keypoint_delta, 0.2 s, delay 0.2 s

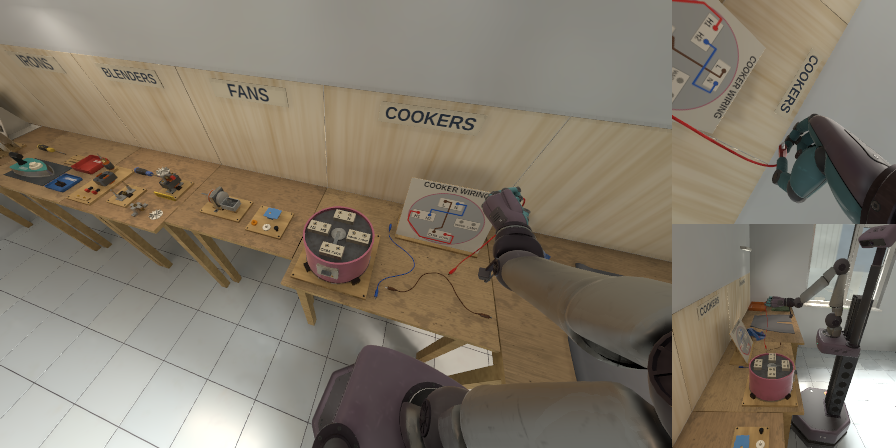R 445 399 390, 84 10 53, -53 -6 85, 1, tips 19 34 106, 19 56 107, 7 45 63, -10 43 56, -22 41 51. Base. Camera 795, 0 78 62, 100 0 0

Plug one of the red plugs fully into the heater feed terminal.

R494566458481509529482510518t500504498i502494496m500500501r500500500l500500500 B500500500
